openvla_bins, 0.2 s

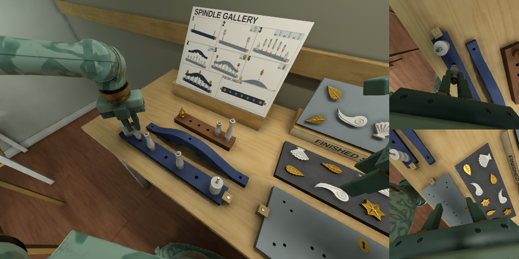R 289 83 245, 0 64 77, 81 -45 37, 56. L -200 -9 461, 0 65 76, 96 -21 18, 15. Base. Head 13 50. Camera 450, 0 -64 -76

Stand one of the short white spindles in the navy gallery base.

128 128 128 128 128 128 131 128 134 136 128 128 128 0 128 128 128 128 128
